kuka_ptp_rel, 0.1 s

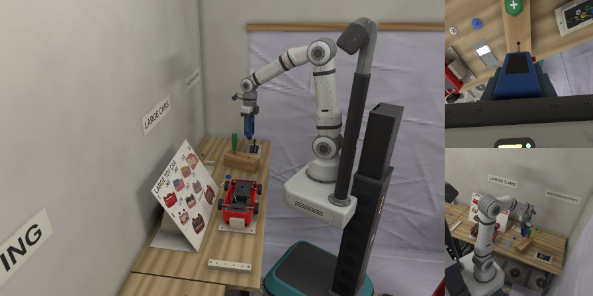R joints -6 5 119 0 57 -4, 456 53 248, -1 0 -100, 18 -98 0, 42. Torso joints 482. Camera -390 1251 867, 58 -68 -45, -76 -64 -2

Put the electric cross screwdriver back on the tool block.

GRIP(31.8)
